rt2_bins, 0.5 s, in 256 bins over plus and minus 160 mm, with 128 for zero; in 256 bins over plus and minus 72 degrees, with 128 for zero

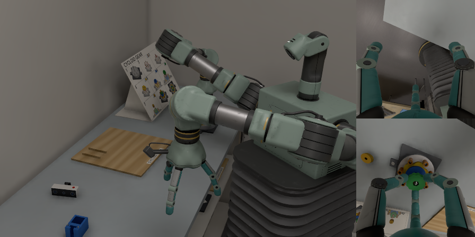R -23 -578 80, 0 0 -100, 88 47 0, 37, tips 0 -26 146, 23 13 146, -23 12 146. L 540 73 231, 0 0 -100, 0 -100 0, 142, tips 0 82 147, 71 -41 147, -71 -41 147. Base. Camera 1057 787 842, -51 -75 -42, -83 55 3

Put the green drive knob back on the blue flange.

0 129 128 123 128 128 128 216 128 128 128 128 128 128 128 128 128 128 128 128 128 128 128 0 128 128 128 128 128 128 128 128 128 128 128 128
